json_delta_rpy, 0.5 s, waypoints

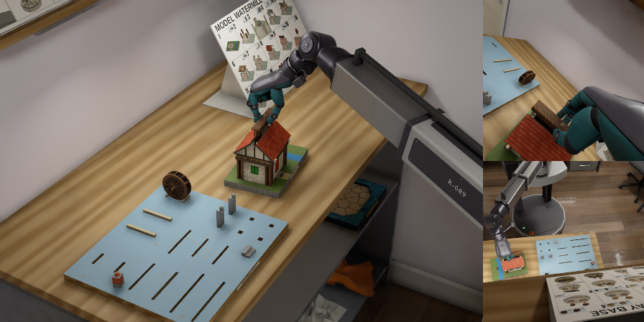R 675 -443 1031, 6 5 -100, 99 -9 5, 15, tips 15 32 122, 24 62 123, 6 62 123, -8 29 64, -17 31 56. Base. Camera 345 1084 1954, 20 -80 -56, -97 -24 -2

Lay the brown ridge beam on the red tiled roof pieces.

{"arm": {"position": {"x": -0.4, "y": 2.9, "z": -9.5}, "rotation": {"roll": -6.6, "pitch": 2.3, "yaw": 0.1}, "grip": 0.00, "thumb": {"thumb_x": 0.4, "thumb_y": 13.5, "thumb_z": -4.3}, "index": {"index_x": -1.0, "index_y": -7.0, "index_z": -2.0}, "middle": {"middle_x": -0.1, "middle_y": -8.0, "middle_z": -3.0}, "ring": {"ring_x": -0.3, "ring_y": 0.3, "ring_z": -1.6}, "little": {"little_x": 0.7, "little_y": 0.0, "little_z": 0.9}}}
